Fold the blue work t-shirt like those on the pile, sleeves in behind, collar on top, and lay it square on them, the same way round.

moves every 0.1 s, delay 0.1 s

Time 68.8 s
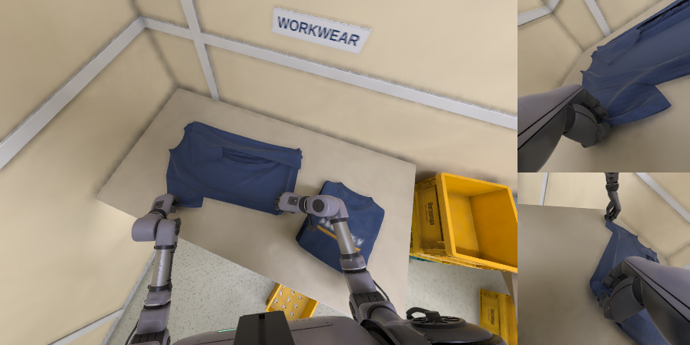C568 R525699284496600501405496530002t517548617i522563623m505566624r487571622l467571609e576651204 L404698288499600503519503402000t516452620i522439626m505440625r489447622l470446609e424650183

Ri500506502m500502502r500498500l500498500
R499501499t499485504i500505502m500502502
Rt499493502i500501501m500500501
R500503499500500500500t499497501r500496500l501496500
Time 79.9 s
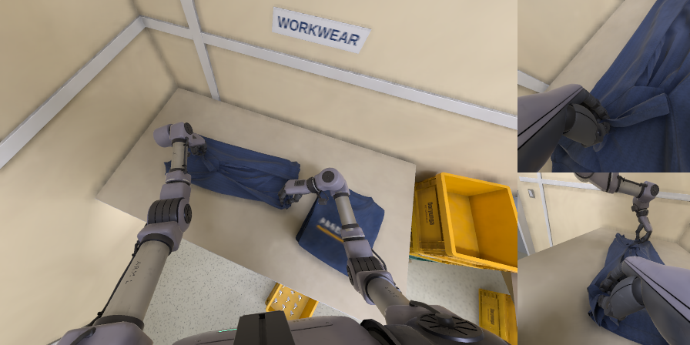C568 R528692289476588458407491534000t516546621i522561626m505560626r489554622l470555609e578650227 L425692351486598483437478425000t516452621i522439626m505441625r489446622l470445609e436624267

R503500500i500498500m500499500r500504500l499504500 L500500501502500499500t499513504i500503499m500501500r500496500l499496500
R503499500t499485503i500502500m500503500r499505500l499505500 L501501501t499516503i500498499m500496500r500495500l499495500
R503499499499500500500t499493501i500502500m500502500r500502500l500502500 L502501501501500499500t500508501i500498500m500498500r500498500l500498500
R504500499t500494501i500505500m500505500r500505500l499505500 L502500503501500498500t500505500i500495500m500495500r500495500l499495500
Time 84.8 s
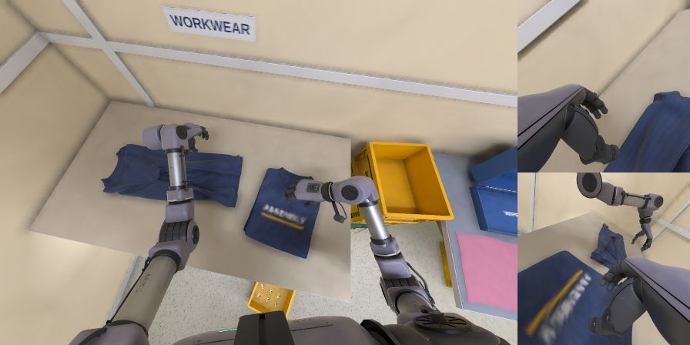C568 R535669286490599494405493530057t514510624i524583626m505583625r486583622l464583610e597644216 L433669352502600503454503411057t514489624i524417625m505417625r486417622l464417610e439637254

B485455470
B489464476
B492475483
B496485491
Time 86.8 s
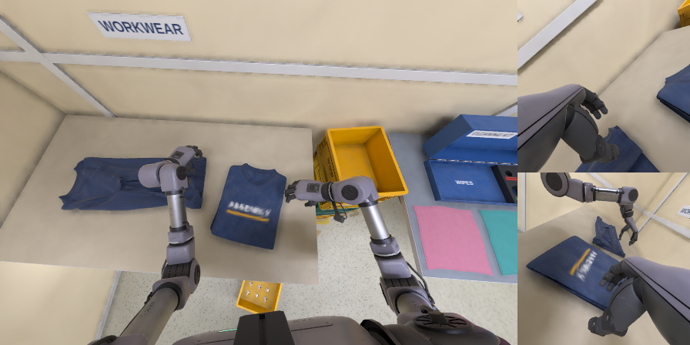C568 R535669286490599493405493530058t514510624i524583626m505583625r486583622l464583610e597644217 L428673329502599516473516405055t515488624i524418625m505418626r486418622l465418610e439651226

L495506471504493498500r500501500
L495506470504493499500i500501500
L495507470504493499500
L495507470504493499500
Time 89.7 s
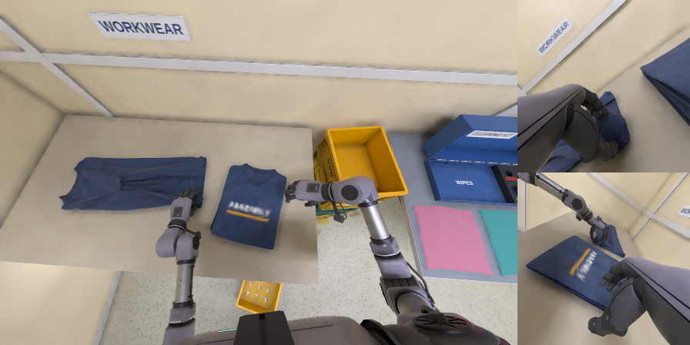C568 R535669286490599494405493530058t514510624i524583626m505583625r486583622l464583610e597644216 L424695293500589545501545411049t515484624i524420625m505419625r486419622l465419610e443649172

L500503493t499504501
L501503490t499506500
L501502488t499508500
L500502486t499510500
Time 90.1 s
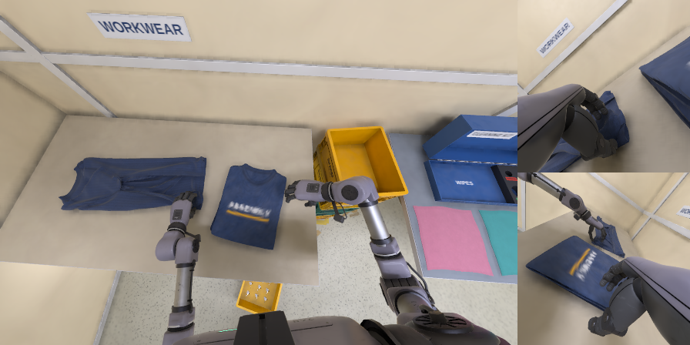C568 R535669286490599494405493530058t514510624i524583626m505583625r486583622l464583610e597644216 L424695289500589546501546411047t515482624i524420625m505419625r486419622l465419610e443648169

L500502485t499510501
L501502484t499511501
L501502484t499512500
L500503484
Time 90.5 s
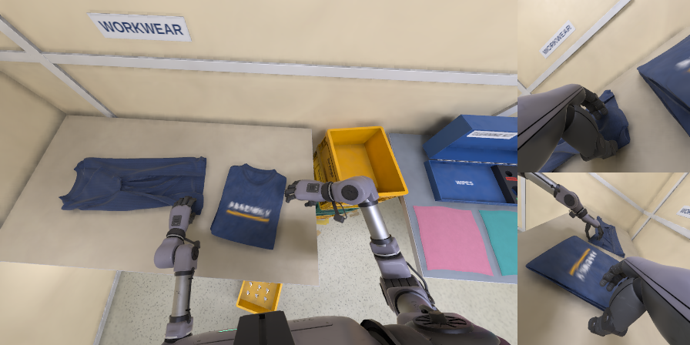C568 R535669286490599494405493530058t514510624i524583626m505583625r486583622l464583610e597644216 L424695284500589546501546411048t515483624i524420625m505419625r486419622l465419610e442645164

L500503485t500512500
L500503486499500500500t500513500
L501503488496500500500
L501503489493500500500t499514500
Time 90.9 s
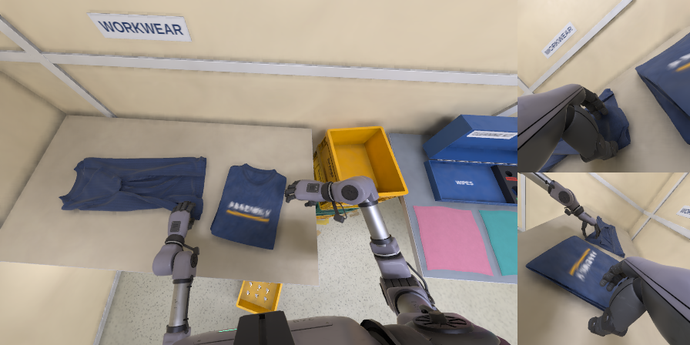C568 R535669286490599494405493530058t514510624i524583626m505583625r486583622l464583610e597644216 L424695279499589545501545411049t515484624i524420625m505419625r486419622l465419610e442643160

L501504490492500500500
L500504490492500500500
L500505490492500499500t499513500
L500505491492500500500
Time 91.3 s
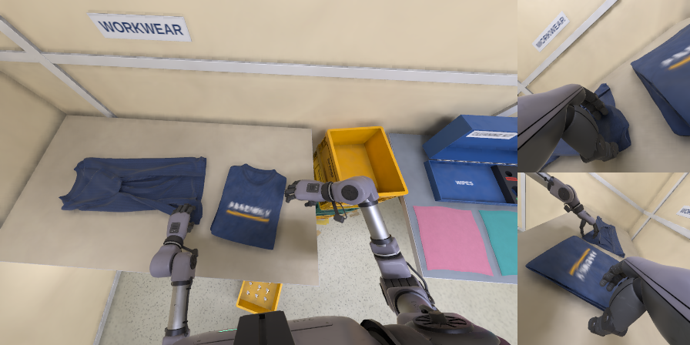C568 R535669286490599494405493530058t514510624i524583626m505583625r486583622l464583610e597644216 L424696275500594534501534406051t515486624i524420625m505419625r486419622l465419610e441643159

L500506491491500500500
L501506491492500500500t499513500
L500505493495500500500t500514500
hold
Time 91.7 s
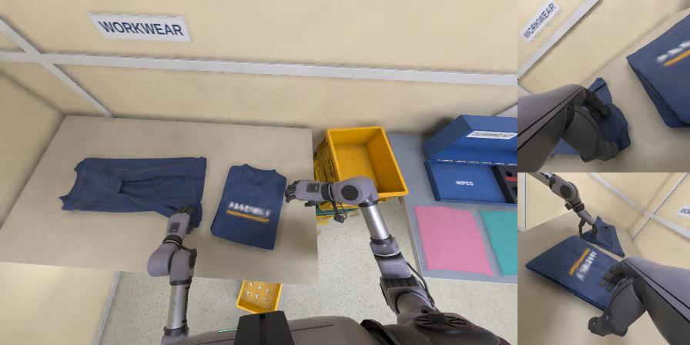C568 R535669286490599494405493530058t514510624i524583626m505583625r486583622l464583610e597644216 L424696273499597526501526403051t515486624i524420625m505419625r486419622l465419610e441643159

hold
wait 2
L501506495497500500500t500504500r500502500l500502500
L501506494495500500500t500489499i499507500m500504500r501506500l501506500
L501506495494500499500t502473494i499516498m500509498
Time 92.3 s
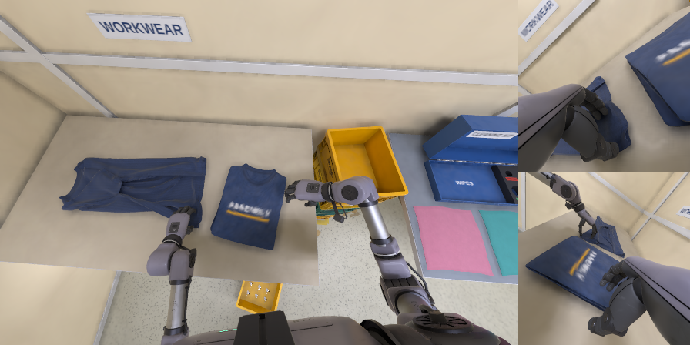C568 R535669286490599494405493530058t514510624i524583626m505583625r486583622l464583610e597644216 L424697273499597523501523403049t515484624i524420625m505420625r486420622l465420610e441644160

L501505497494500499500t504460486i498524495m500514497r501506500l501506500
L500504500495500500500t504468488i498519495m500513497r501507500l501506500
L500502500495500500500t501486495i499510498m500508499r501507500l501507500
L500501499495500500500t500503502i500502500m500501501r500503500l501503500
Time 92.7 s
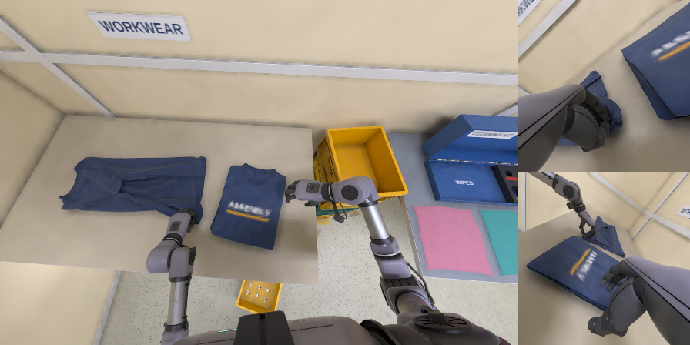C568 R535669286490599494405493530058t514510624i524583626m505583625r486583622l464583610e597644216 L424699271500599515501515401000t517451615i522439622m505433623r487428622l467427610e441644162

L500500500495500500500t499515506i500496502m500497502
L500501500495500500500t498527508i501489502m500492502r500495500l499495500
L500501500495500500500t498525506i501488502
L500501500496500500500t498518503i501489501m500493501
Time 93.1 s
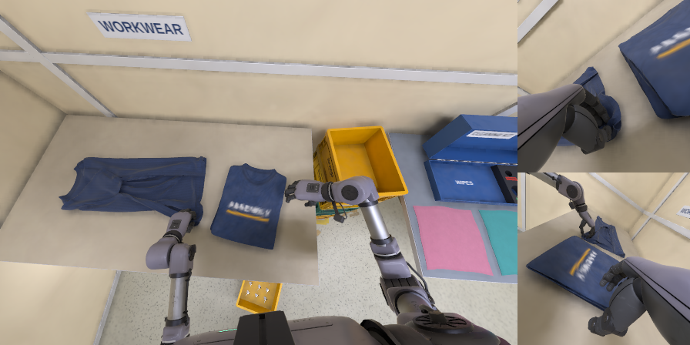C568 R535669286490599494405493530058t514510624i524583626m505583625r486583622l464583610e597644216 L424699271500600507501507400019t516466622i522433624m505431624r487429622l467428610e441646166

Lt499512502i500497501m500500501r500502500l500502500
L501503498500500500500t499510502i500500501
Lt500496500i500503500m500501500r500503500l500502500
L500504497501500500500t502478494i499511497m500505498r500503500l501503500
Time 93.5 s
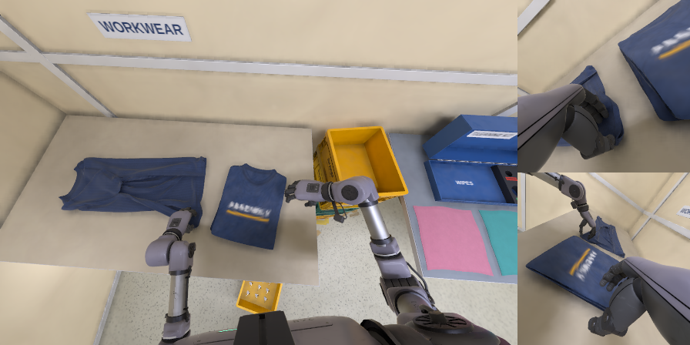C568 R535669286490599494405493530058t514510624i524583626m505583625r486583622l464583610e597644216 L424698271500600505501505400031t515474623i523427626m505428625r487429622l467428610e442647166

Lt504464485i498519494m500509496r500503500l501503500
L500503499501500500500t505462481i498521493m500511496r500503500l501503500
L501501500501500500500t503478488i499515495m500509498r500504500l501504500
L501501500501500500500i499515495m500507499r500504500l501504500
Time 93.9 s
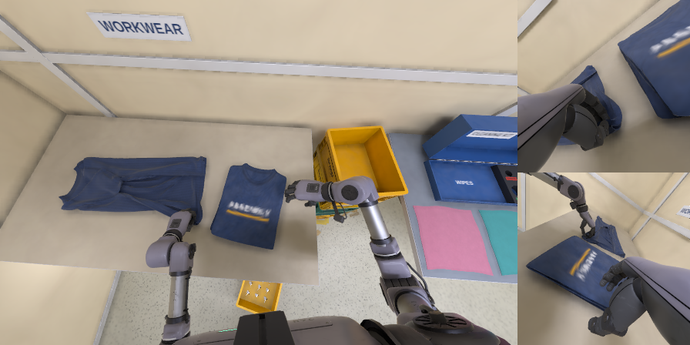C568 R535669286490599494405493530058t514510624i524583626m505583625r486583622l464583610e597644216 L424699271500600506501506400000t516449616i522438623m505436622r487432622l467431610e441646165

L500501500502500500500t504482490i499517494m500508498r500504500l501504500
Lt504481489i499518493m500509497r500504500l501504500
L500501500501500500500t504480488i498519493
Lm500509497r500503500l501502500
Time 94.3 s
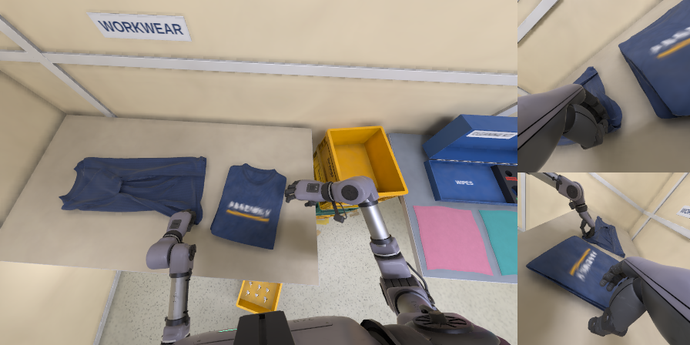C568 R535669286490599494405493530058t514510624i524583626m505583625r486583622l464583610e597644217 L424699271500600508501508400000t516448616i522438624m505438623r488437622l469437610e441646165

L500501500501500500500t504480488i498520492m500510497l500502500
Li498521492r500502500
L500502500501500500500t504479487m500511496l500502500
Lr500502500
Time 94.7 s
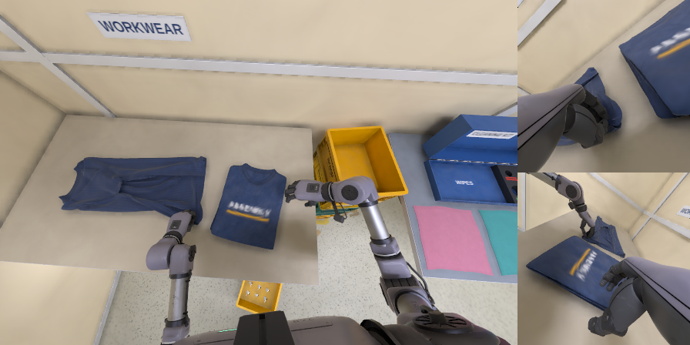C568 R535669286490599494405493530058t514510624i524583626m505583625r486583622l464583610e597644217 L424699271500600510501510401000t516448617i522438624m505438624r488440622l469439610e441645164

Lt504478486i498522491
hold
Ll500501500
Lm500511496
Lt504477486
hold
Lm500512495r500501500
Lt504477485i498523490l500501500
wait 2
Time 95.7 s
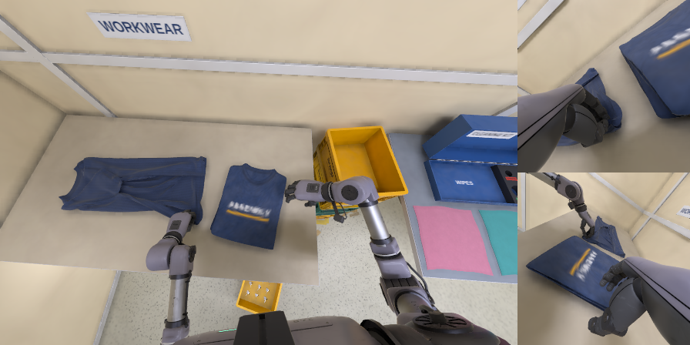C568 R535669286490599494405493530058t514510624i524583626m505583625r486583622l464583610e597644217 L424699271500599511501511401000t516447618i522438625m505438625r488442622l470442610e441645164

L500496502497500500500
L500491503495500500500
L500488504494500500500r500501499
L501488503493500500500t504477485i498524490
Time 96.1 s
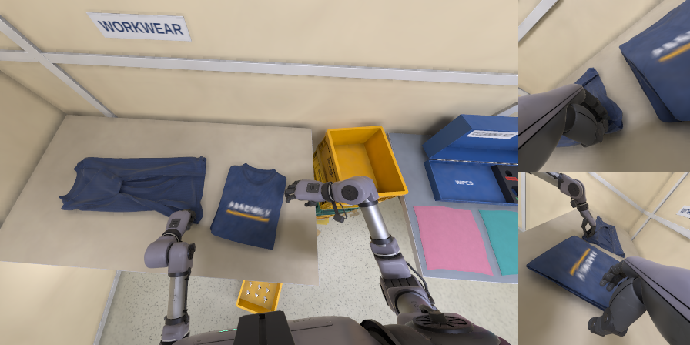C568 R535669286490599494405493530058t514510624i524583626m505583625r486583622l464583610e597644216 L424696271500600506501506400000t516447618i522438625m505439625r488443622l470442610e441646165

L501489504494500500500m500512495
L500491505494500500500
L500493506493500500500t504476485
L500494508492501500500m500512495l500501500
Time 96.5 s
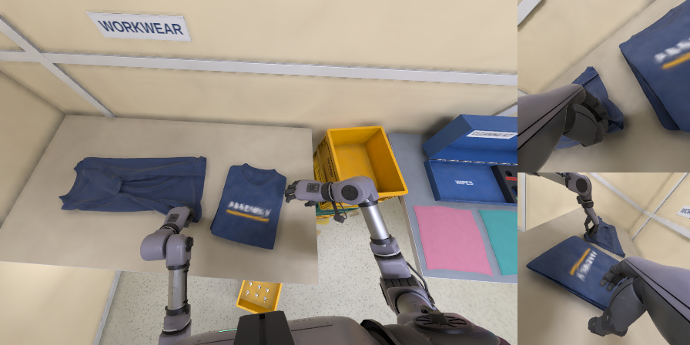C568 R535669286490599494405493530058t514510624i524583626m505583625r486583622l464583610e597644217 L424692273500600496501496400000t516447618i522438625m505439625r488444621l470442610e442649171

L501495510492501500500r500501500
L501495512492501500500t504476484i498525489m500513494
L500496513492501500500
L500496513492501500500
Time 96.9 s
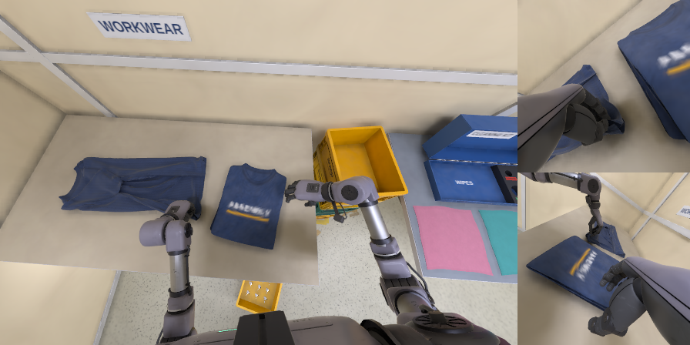C568 R535669286490599494405493530058t514510624i524583626m505583625r486583622l464583610e597644216 L424690277500599484500484401000t516447618i522437625m505439625r488444621l470443610e443652182

L500497513491501500500
L501498513492502500500
L501499511493502500500
L500500510493502500500
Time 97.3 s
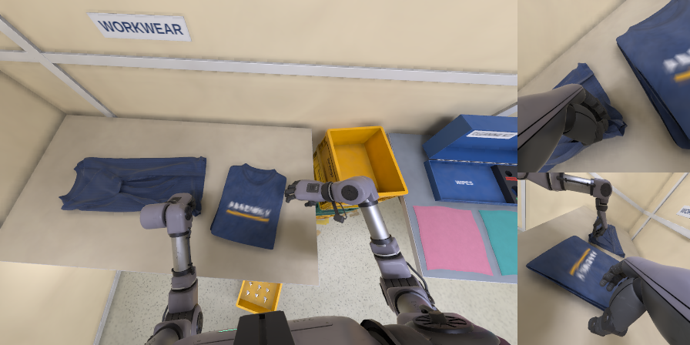C568 R535669286490599494405493530058t514510624i524583626m505583625r486583622l464583610e597644216 L425689282499596471497471404000t516447618i522437625m505439625r488444621l470443610e443654198

L500502509493502500500
L500502510494502501500
L501503509494502501500
L501503509494503500500
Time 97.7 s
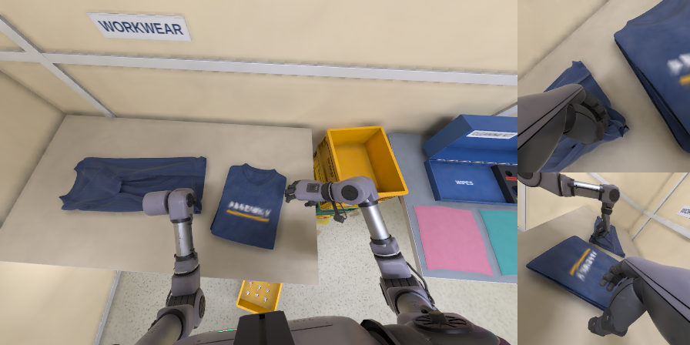C568 R535669286490599494405493530058t514510624i524583626m505583625r486583622l464583610e597644216 L424689286498593463495463407000t516447618i522437625m505439625r488444621l470443610e444654205

L500504509493503500500
L500505508493502501500
L500506508494502501500
L500506507495502500500
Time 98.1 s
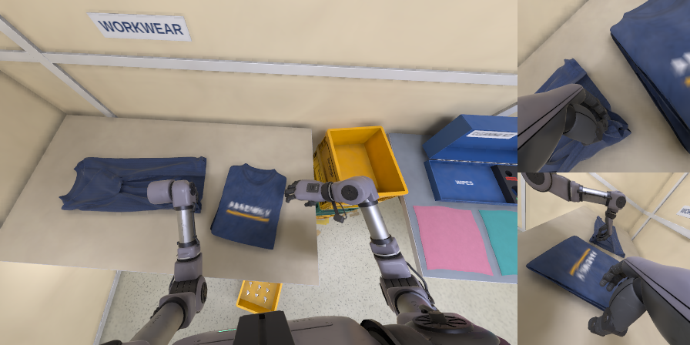C568 R535669286490599494405493530058t514510624i524583626m505583625r486583622l464583610e597644216 L425692289495588453492453412000t516446618i522437625m505439625r488444621l470443610e445653216

L500503504497501500500
hold
hold
hold
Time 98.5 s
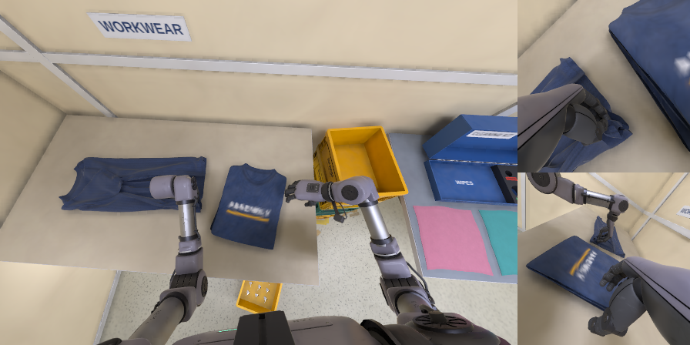C568 R535669286490599494405493530058t514510624i524583626m505583625r486583622l464583610e597644216 L425692290495587450491450414000t516446618i522437625m505439625r488444621l470443610e445653218

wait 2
L500501500
hold
L500500501
L501500506500501500500
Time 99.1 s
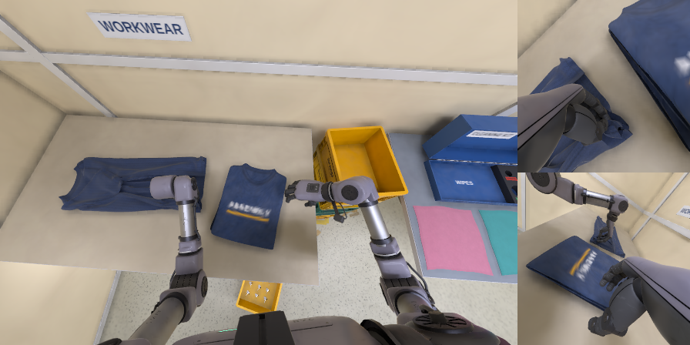C568 R535669286490599494405493530058t514510624i524583626m505583625r486583622l464583610e597644217 L425692290495587451491450414000t516446618i522437625m505439625r488444621l470443610e445653218

L503500511500502500500
L504500512501502500500
L503500511
L502501509501501500500
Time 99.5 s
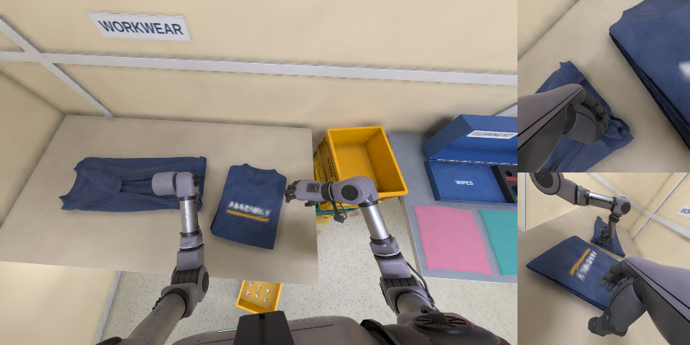C568 R535669286490599494405493530058t514510624i524583626m505583625r486583622l464583610e597644216 L426693295494587451489451414000t516446618i522437625m505439625r488444621l470443610e446652223

L502500508501501500500
L502500506501501500500
L501501505501502500500
L500501503501502500500
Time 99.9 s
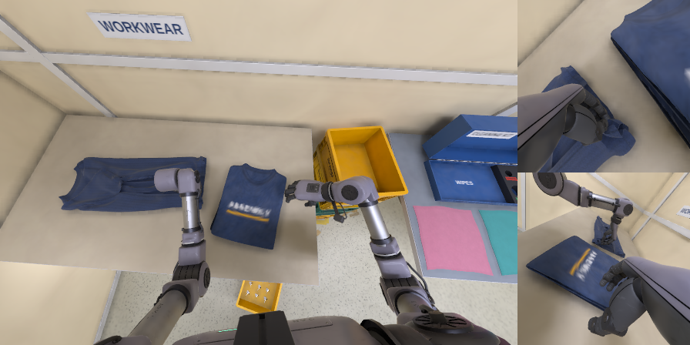C568 R535669286490599494405493530058t514510624i524583626m505583625r486583622l464583610e597644216 L427693298493588452488452413000t516446618i522437625m505439625r488444621l470443610e446651224

L500501502501501500500
hold
L501501500501500500500t504480487i498523490m500512495
L501501500503500500500t503486492i498520493m500510496
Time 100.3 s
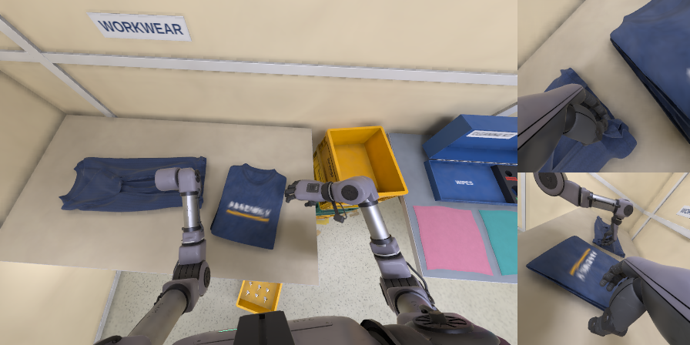C568 R535669286490599494405493530058t514510624i524583626m505583625r486583622l464583610e597644216 L427693299492588453486453413000t516446618i522437625m505439625r488444621l470443610e447651225

L500500500504500499500t502488494i499518494m500509497
L500500500504500499500t501496498i499514495m500506497r500499500l500499500
L500500502504500499500t500510504i499507498m500503499r500497500l499497500
L501500502504500499500t499522506i500499500m500497500r499492500l498493500
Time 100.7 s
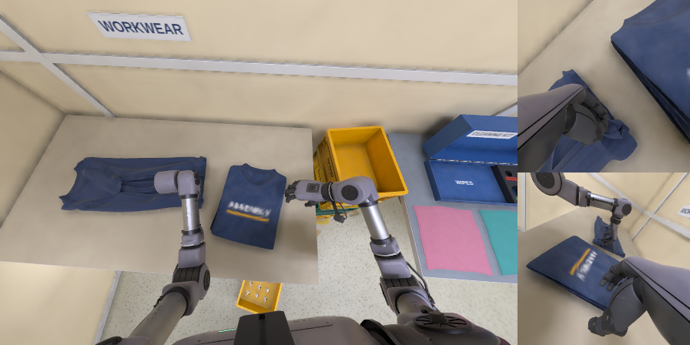C568 R535669286490599494405493530058t514510624i524583626m505583625r486583622l464583610e597644217 L427693299493591459486458410000t516447618i522438626m505440625r488444621l470443610e446652222

L500500502505500499500i500502499m500499500r500496500l499496500
L500500503505500500500t499517503i500496500m500495500r500495501l499495500
L500500503504500500500t500505501i500499500m500499500r500499500l500499500
L501500504505500499500t500504500i500496500m500496500r500496500l499496500
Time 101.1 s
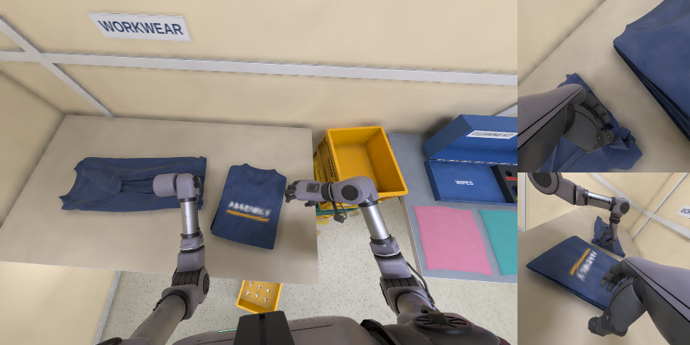C568 R535669286490599494405493530058t514510624i524583626m505583625r486583622l464583610e597644217 L427694300494593464485464408015t515468624i522439625m505438625r488438621l469437610e446652220

L500500504505500499500t500501500i500498500m500498500r500498500l500498500
L500500504504500499500t500504500i500495500m500495500r500495500l499495500
L500500505505500499500t500501500i500498500m500498500r500498500l500499500
L501500506506500499500t500504500i500496500m500496500r500496500l499496500
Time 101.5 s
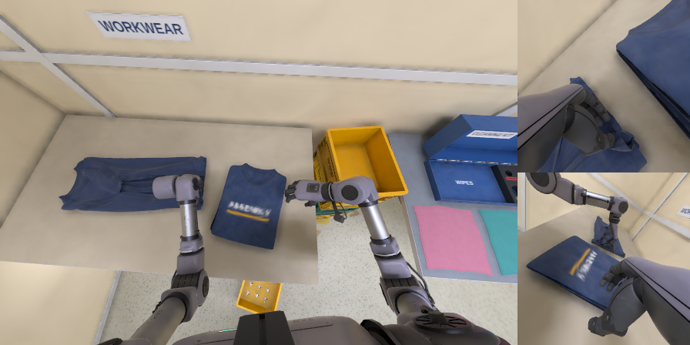C568 R535669286490599494405493530058t514510624i524583626m505583625r486583622l464583610e597644217 L427694302495595470485470406023t515472624i522435625m505434625r488434622l468433610e446653218

L501500507506500499500t500502500i500499500m500499500r500499500l500499500
L501499509506500499500t500505500i500496500m500496500r500496500l499496500
L500499511506500499500t500502500i500498500m500499500r500498500l500499500
L500500511506500499500t500504500i500496500m500496500r500495500l499496500
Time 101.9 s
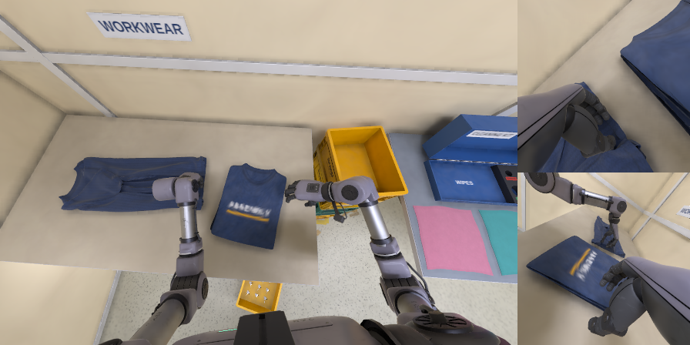C568 R535669286490599494405493530058t514510624i524583626m505583625r486583622l464583610e597644216 L428693307497598480484480403031t515476624i523430625m505430625r487430622l467429610e445653217

L501500510507500499500t500501500i500499500m500498500r500498500l500498500
L501500508507500499500t500504500i500496500m500495500r500496500l499495500
L500499505506500499500t500502500i500498500m500499500r500499500l500499500
L499496503505500499500t500505500i500496500m500496500r500496500l499496500
